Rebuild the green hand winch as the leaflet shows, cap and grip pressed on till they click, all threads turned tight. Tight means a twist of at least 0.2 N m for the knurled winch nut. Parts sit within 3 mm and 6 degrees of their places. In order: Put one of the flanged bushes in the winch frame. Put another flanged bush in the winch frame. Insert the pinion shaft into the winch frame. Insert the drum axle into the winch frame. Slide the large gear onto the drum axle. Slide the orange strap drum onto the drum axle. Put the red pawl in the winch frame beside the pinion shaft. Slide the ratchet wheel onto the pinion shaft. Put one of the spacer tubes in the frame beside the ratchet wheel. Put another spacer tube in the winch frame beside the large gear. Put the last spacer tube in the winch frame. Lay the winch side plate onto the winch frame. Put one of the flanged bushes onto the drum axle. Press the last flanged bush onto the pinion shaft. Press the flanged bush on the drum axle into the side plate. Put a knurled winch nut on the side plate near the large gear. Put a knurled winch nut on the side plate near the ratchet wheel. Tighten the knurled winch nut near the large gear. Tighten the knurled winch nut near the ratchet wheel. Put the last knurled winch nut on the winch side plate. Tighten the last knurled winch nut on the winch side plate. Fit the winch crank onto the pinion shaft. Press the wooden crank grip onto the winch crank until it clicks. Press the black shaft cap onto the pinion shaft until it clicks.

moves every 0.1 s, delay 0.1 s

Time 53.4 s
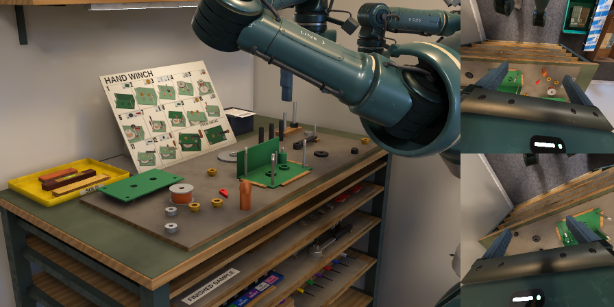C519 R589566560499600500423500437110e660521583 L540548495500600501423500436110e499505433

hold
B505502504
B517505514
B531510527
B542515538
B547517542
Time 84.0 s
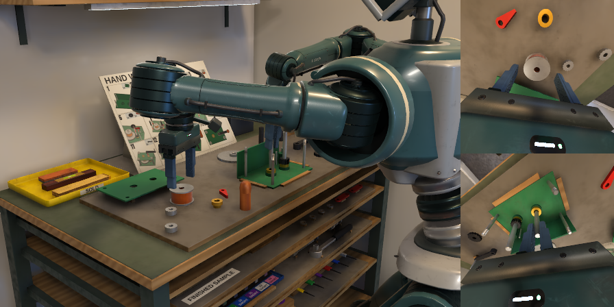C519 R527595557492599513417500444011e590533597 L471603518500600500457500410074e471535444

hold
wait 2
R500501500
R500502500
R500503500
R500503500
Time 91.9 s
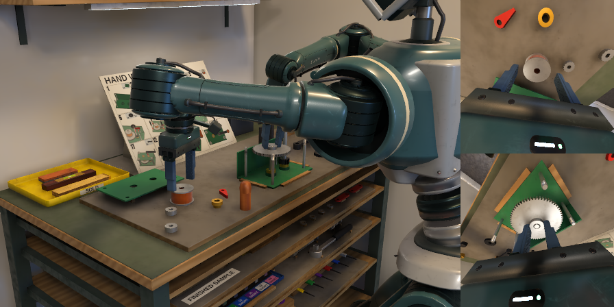C519 R527597558492597523406500467027e586533595 L471606518500600500457500410074e471536445

R500524500 L500512499
R500513500 L500511500
R500506499 L501507500
R501504500500500500510 L501504500500500499460
R500501500500500500509 L500502500500500500460
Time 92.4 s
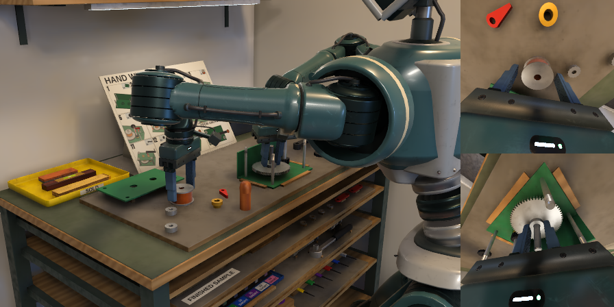C519 R527607558492597523406500467027e585538595 L471611518500600500457500410074e470539445

L500500500500500500460
L500499500500500500460
R501500500 L500499500500500500490
L500499500500500500490
R500498500 L501497501500500500490
R500485500 L508488506
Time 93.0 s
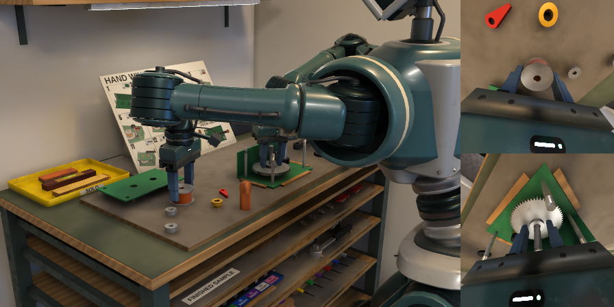C519 R527607558492597523406500467036e585538595 L471611518500600500457500410057e470539445

R500469500 L517478512
R500454500 L529472521
R503447503499500500500 L538470528
R515457515497500499500 L543470531e509482534
R529472529496500498521e544489516 L545472532e512482537
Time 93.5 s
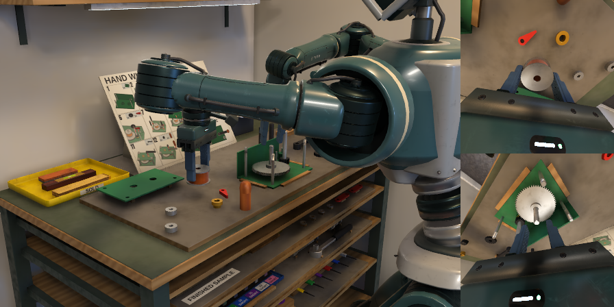C519 R529586559492597522406500467036e592527597 L486598528500600500457500410057e473531457

R538485538495500498500e556498518 L545475533e514486538
R541493540494501498500e561506516 L546478534e517488540
R542499541493500498500e560512511 L546482534e521490541
R542502541494500498500e559513506 L548485535e525491542
R542507541494500497500 L548489534
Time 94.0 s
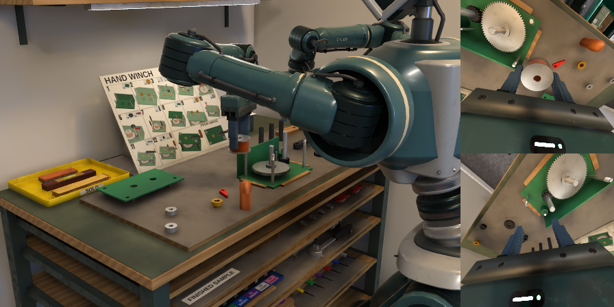C519 R550581581495599512406499467057e625531603 L512586547500600499457499410057e484525480

R541511540494500497500 L545493532
R540514540495500498500 L529504521
R538515538495500498500 L512513508
R527515527497500498500 L502510502
R515514514499500498500
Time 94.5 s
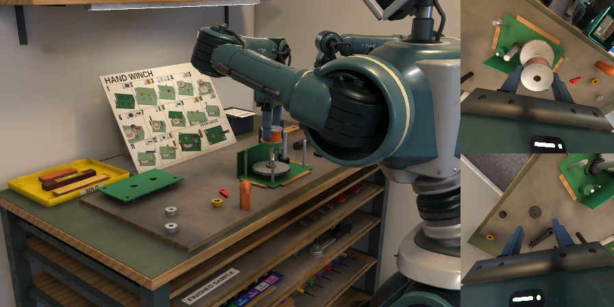C519 R572587602499600501406499467057e648539600 L528588558500600499457499410057e493526492

R506508506499500499500 L499500500
R501502502
hold
hold
R500500499
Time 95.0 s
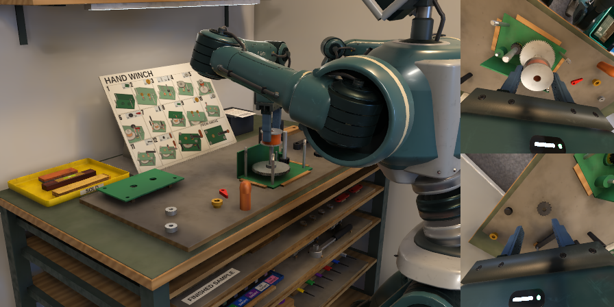C519 R575590604500600499406500467057e649540600 L528588558500600500457500410057e493526492

hold
L500501499
L501503498
L501504499
L500503500
L500503500
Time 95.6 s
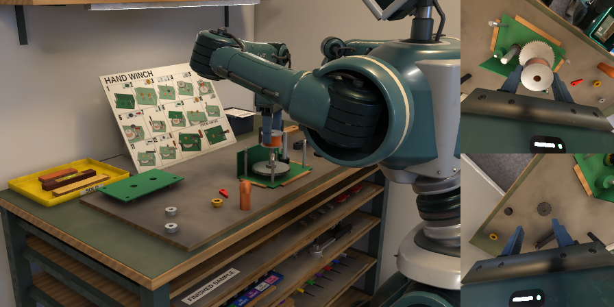C519 R575590604500600500406500467057e649540600 L528590557500600500457500410057e493527492

L500503500
hold
hold
hold
L500508499
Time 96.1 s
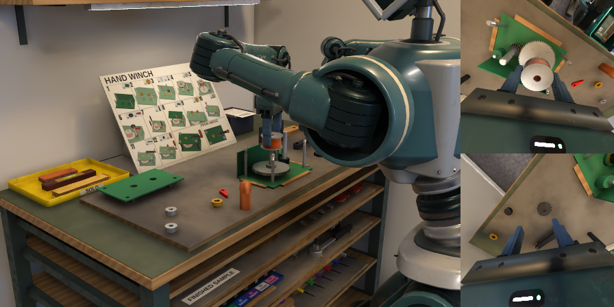C519 R575590604500600500406500467057e649540600 L528591558500600499457500410057e492528492

L500517499
L500520500
L500518500
L500515500
L501512500
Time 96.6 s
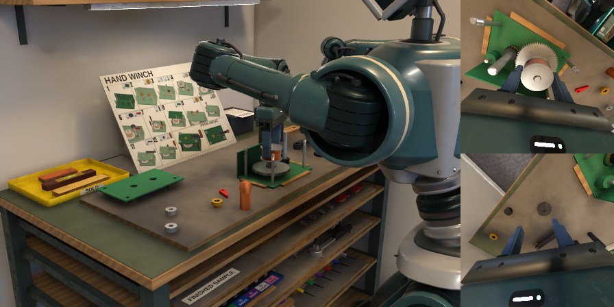C519 R575590604500600500406500467057e649540600 L528600557500600500457500410057e492533493

L501508500
L500504500500500500510
L500501500500500500509
hold
hold
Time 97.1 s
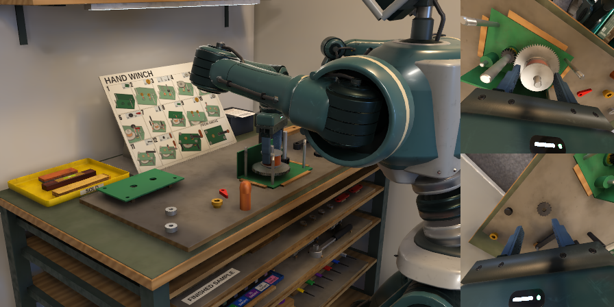C519 R575590604500600500406500467057e649540600 L528603557500600499457500410066e492534493

L500497500
L500483500
L497470498500498500500
L486469486501490501500e491477483
L473474474501481502494
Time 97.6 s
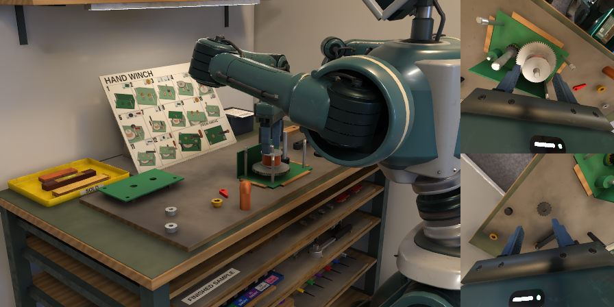C519 R575591604500600500406500467057e649540600 L526593555499600500463500407066e490527489

L463487464501474503500
L458502458500471503500
L457514457500470503500
L460523459499472503500
L466531464499476503500
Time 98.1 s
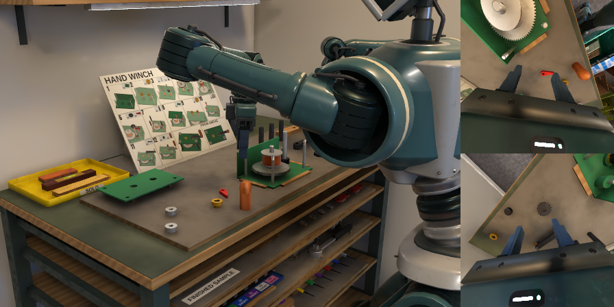C519 R575590604500600500406500467057e649540600 L504595533494600500515500401060e477525466

L473535471499480503500e490511478
L484531484499488502500e495510491
L495522495e498509500
L500512500
hold
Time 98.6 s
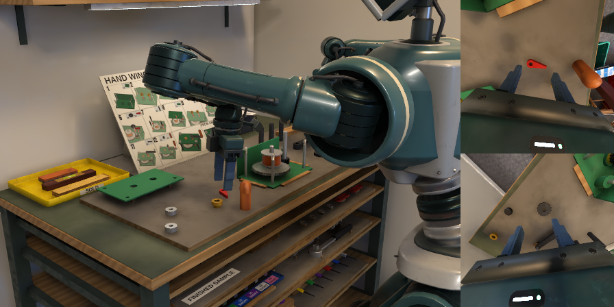C519 R575590604500600500406500467057e649540600 L496609526492600497534500406060e474530461

L500500500
hold
L500501500
L500504501500501500500
L500509502
L500511502500501499500
L500510501
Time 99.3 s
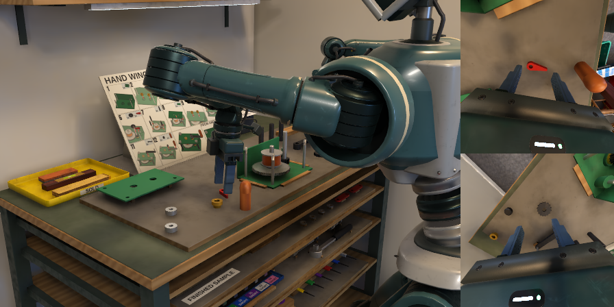C519 R575590604500600500406500467057e649540600 L496612526492600497533500406060e474532462

L500507500
L500504500500500500460
L500502500500500500460
L500501500500500500460
L500500500500500500460
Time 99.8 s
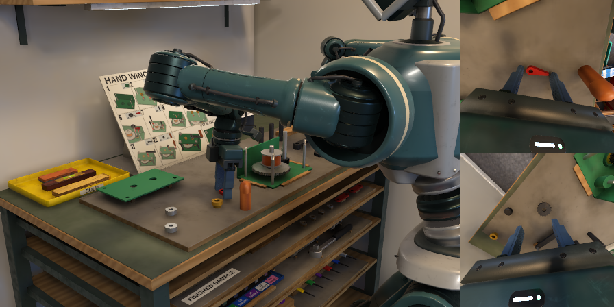C519 R575590604500600500406500467057e649540600 L496614526492600497532500405044e474533462

L500500500500500501490
L500500500500500501490
L500497501500500500490
L501483502
L503468505500501500500
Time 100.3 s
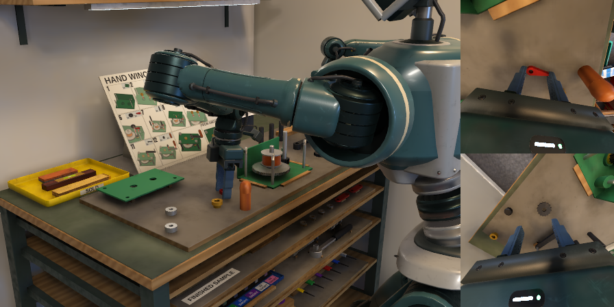C519 R575590604500600500406500467057e649540600 L496613527492600497533500405043e474532462

L512458517500508500500
L521456530500515500500
L529461540500519500500e519482535
L534470545500522500500e523487541
L536480549500524500500e527495545
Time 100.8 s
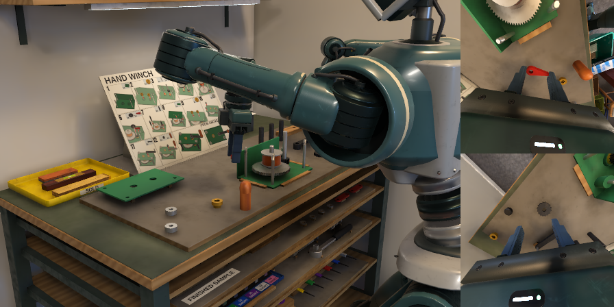C519 R575590604500600500406500467057e649540600 L507592541491600499509500400043e483523476

L537489551500524500500e530502545
L538501551501525499500e534508546
L538510551501525500500e537515544
L537518550501525500500e540522542
L533523545501523500500
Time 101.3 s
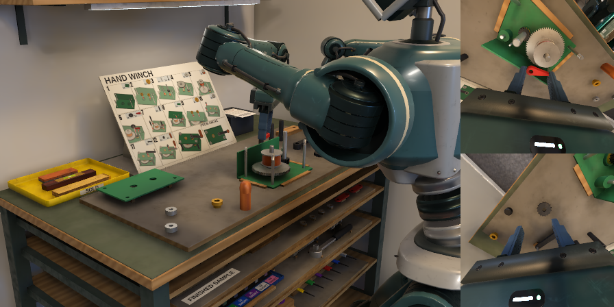C519 R575590604500600500406500467057e649540600 L528590568492600503462499407043e503529502

L520524528501514500500
L508521511
L501513503
L499505501
L499501500500500500500
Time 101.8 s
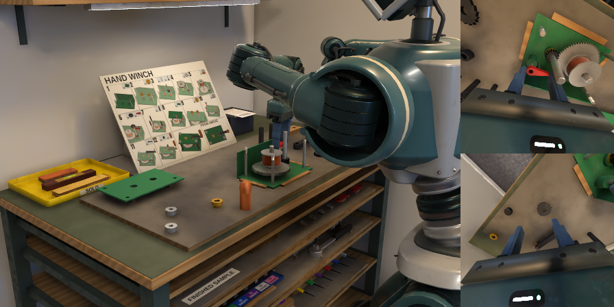C519 R575590604500600500406500467057e649540600 L536600579493600505447500415043e511535508

hold
hold
L500502500
L500503499
L500504499
L500504500
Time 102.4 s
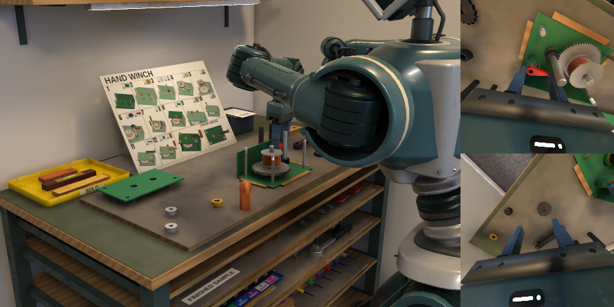C519 R575590604500600500406500467057e649540600 L536601579493600505447500415043e510536508

L501503500
L501503500
L500502500
hold
hold
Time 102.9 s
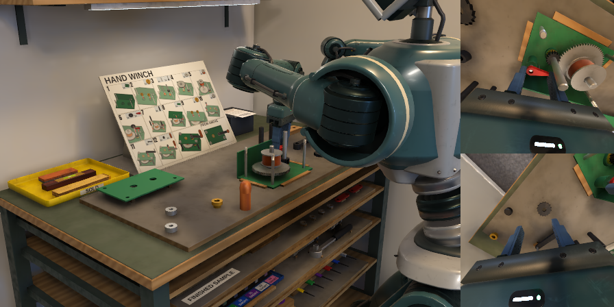C519 R575590604500600500406500467057e649540600 L536602579493600505447500415043e511536508

L500505499
L500509499
L500508499
L500504499500500500510
L500502499500500500509
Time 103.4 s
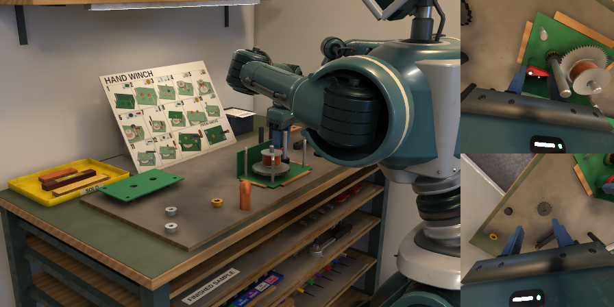C519 R575590604500600500406500467057e649540600 L536605579493600505447501415044e510538508

hold
hold
R499502500 L500497501
R496511498 L500483501
R493522496501500500500 L497470498
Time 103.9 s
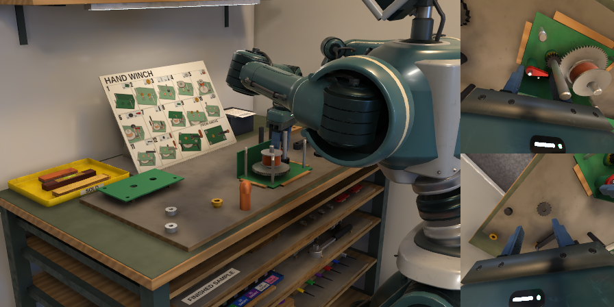C519 R574591604500600500406500467057e649540600 L536604579493600505447500415052e510537508

R491533495e491503503 L481469489500501502500
R489539494 L464476478501501503460
R491531496 L452487471502501503460
R496520498 L447496468502502503460
R500509499 L445501467502503503462
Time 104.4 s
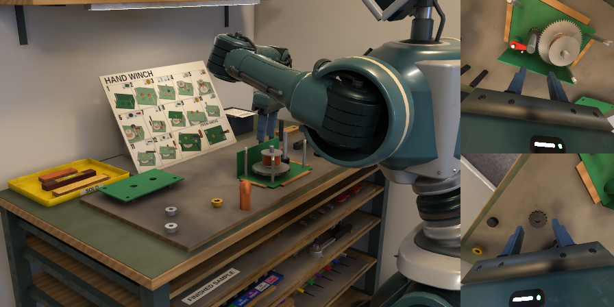C519 R569608602500600500406500467057e643543602 L519592569489599508445500416034e494528494

R500503499 L445502467502502503500
R500500500 L446503466501502504500e472495457
L446503466502502504500
L446504467502502504500
L445506467502502504500
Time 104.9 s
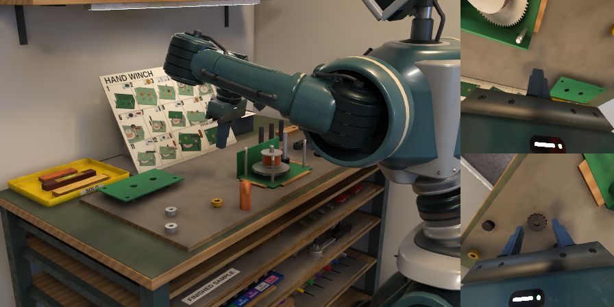C519 R570610602500600500406500467057e644543602 L488593550483598513441501419000e478527469

L446508467502502503500
L446509467502502503500
L447511467502502504500
L447512468502502504500e494507465
L446512468502502503500e496509467
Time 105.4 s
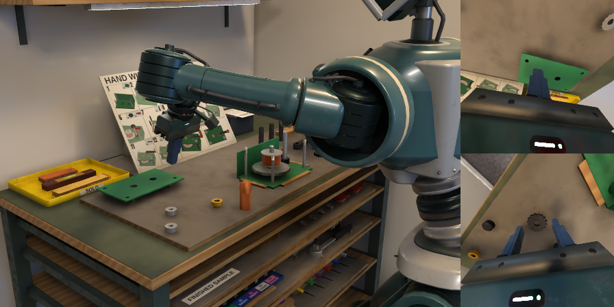C519 R570610602500600500406500467057e644543602 L458598533477596518438500421000e471532447

L447512468502502503500e498509469
L447513467502502504500
L450513469502502504500
L464514478502501502500
L480513488501501501500
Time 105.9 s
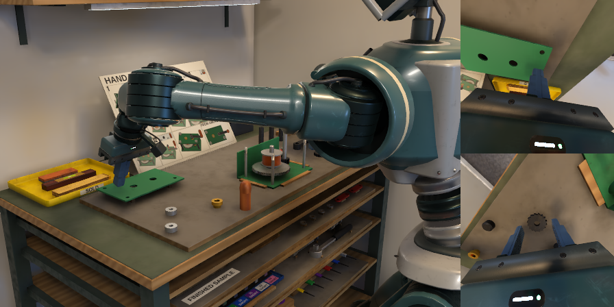C519 R570609601500600500406500467057e644543602 L429605516472593523435500424000e471538434

L492508495
L498502499500500501500
L500500500
hold
hold
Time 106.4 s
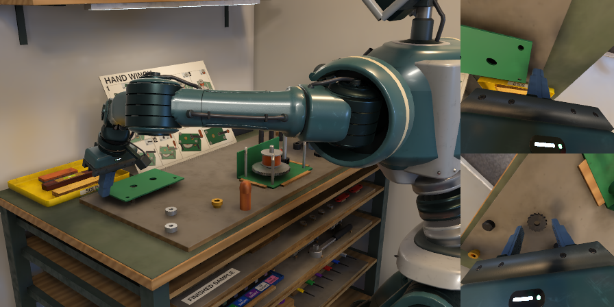C519 R570610602500600500406500467057e644543602 L426608514471593524435499424000e471539433

hold
R500505501
R500509501
R500511501
R500510500
R500507500
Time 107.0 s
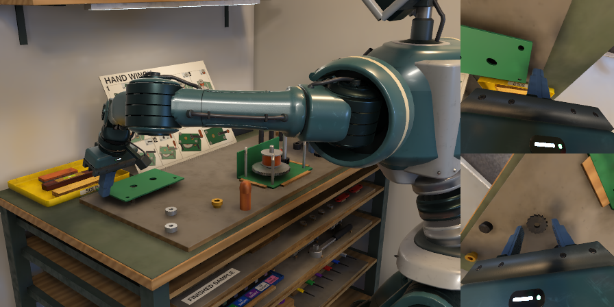C519 R570613602500600500406500467057e643544602 L426608514471593524435499424000e471539433

R500504500
R500502500
hold
R500500500500500500460
R500500500500500500460
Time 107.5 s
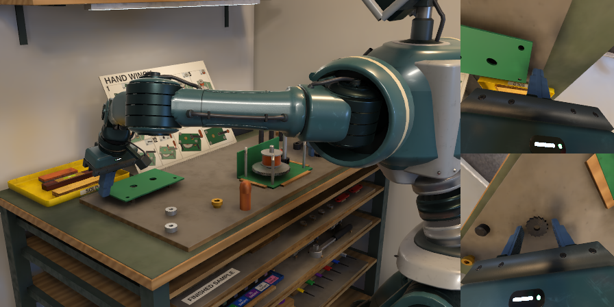C519 R570615602500600500406500467056e643545602 L426608514471593524435499424000e471539433

R500500500500500500460
R500500500500500500460
R500500500500500500490
R500500500500500500490
R500498500500500500490
R499486499
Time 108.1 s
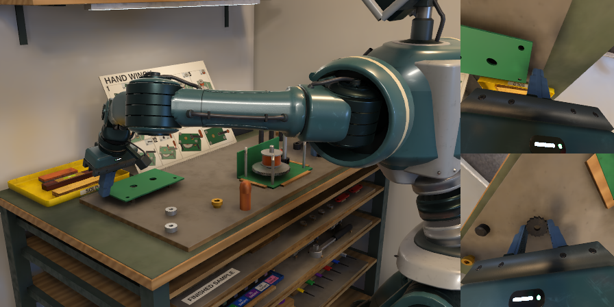C519 R570615602500600500406500467041e643544602 L426608514471593524435499424000e471539433

R496472496500501500500
R487462487500503500500
R479460478500505499500
R473462472500507499500e470483505
R469467468500507500500e465482504
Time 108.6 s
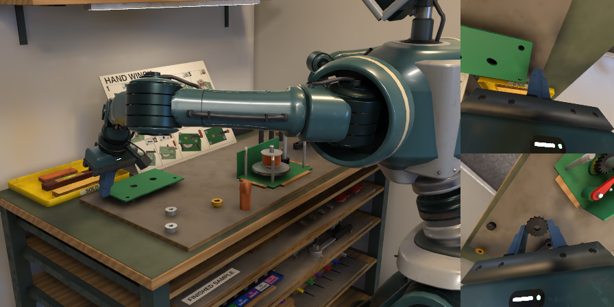C519 R561596593500600500403501474041e635538603 L426608514471593524435499424000e471539433

R467472465500508500500e460483502
R465477464500509500500
R463482463500509500500
R465488463500508500500
R474496473500506501500
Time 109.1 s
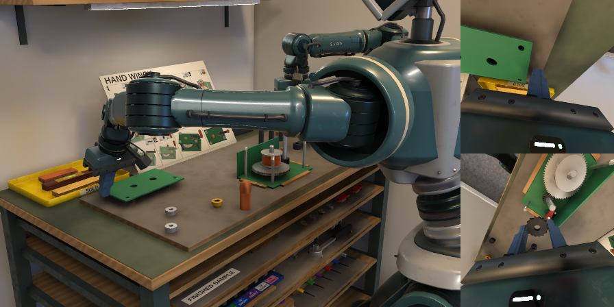C519 R542584573501600501401501489041e610531602 L426608514471593524435499424000e471539433

R486504485500503501500
R494504494
hold
hold
hold
hold
